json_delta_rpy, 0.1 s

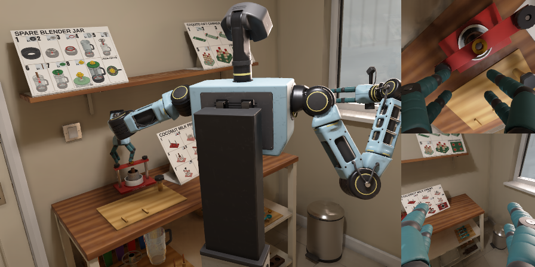R 340 -315 1341, 76 62 -20, 62 -78 -9, 112, tips 19 -66 131, 19 66 131, -19 66 131, -19 -66 131. L 212 702 1038, -1 1 -100, 44 -90 -1, 52, tips 19 34 131, 19 -34 131, -19 -34 131, -19 34 131. Base. Camera -948 -330 1588, 85 43 -29, 43 -90 -8

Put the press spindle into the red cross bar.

{"left": {"position": {"x": 3.5, "y": -17.2, "z": -2.3}, "rotation": {"roll": -0.2, "pitch": -0.2, "yaw": 6.2}}}
